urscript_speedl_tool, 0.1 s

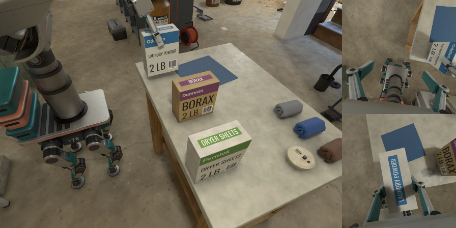R -63 365 760, 32 94 12, 37 -1 -93, 69. L -193 257 985, 0 100 0, 37 0 -93, 144. Camera 1380, 0 74 67, 100 1 0

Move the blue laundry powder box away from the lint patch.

speedl(in_tool([-0.023, 0.003, 0.088, 0.00, 0.00, 0.00]), a=5) # right
rq_move(139) # right
speedl(in_tool([0.000, 0.000, 0.000, 0.00, 0.00, 0.00]), a=5) # left
rq_move(0) # left
